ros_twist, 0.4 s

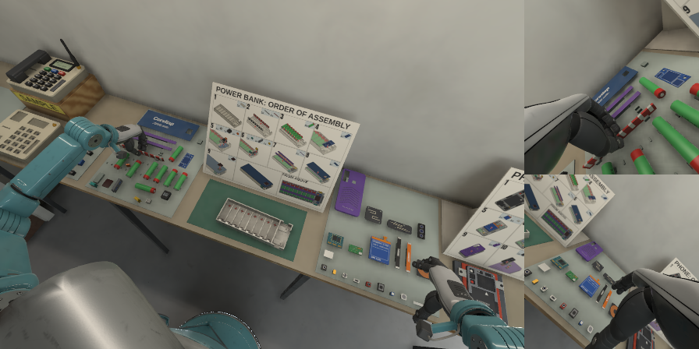R 400 -430 1007, 0 0 -100, 100 0 0, 96, tips 15 -12 123, 21 106 124, 4 106 125. L 575 441 887, 0 1 -100, -100 0 0, 8, tips 15 -35 125, 21 -58 125, 4 -58 125. Base. Camera 202 -95 1620, 50 13 -86, 33 -94 5

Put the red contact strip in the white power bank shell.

right_twist: {linear: {x: 0.000, y: 0.000, z: 0.000}, angular: {x: 0.00, y: 0.00, z: 0.00}}
right_gripper: {position: 0.096}
right_thumb: {thumb_x: 0.000, thumb_y: 0.000, thumb_z: 0.000}
right_index: {index_x: 0.000, index_y: 0.000, index_z: 0.000}
right_middle: {middle_x: 0.000, middle_y: 0.000, middle_z: 0.000}
left_twist: {linear: {x: 0.001, y: 0.001, z: -0.007}, angular: {x: 0.00, y: 0.00, z: 0.00}}
left_gripper: {position: 0.004}
left_thumb: {thumb_x: 0.000, thumb_y: -0.009, thumb_z: 0.002}
left_index: {index_x: 0.000, index_y: 0.004, index_z: 0.000}
left_middle: {middle_x: 0.000, middle_y: 0.009, middle_z: 0.002}
cmd_vel: {linear: {x: 0.000, y: 0.000}, angular: {z: 0.000}}
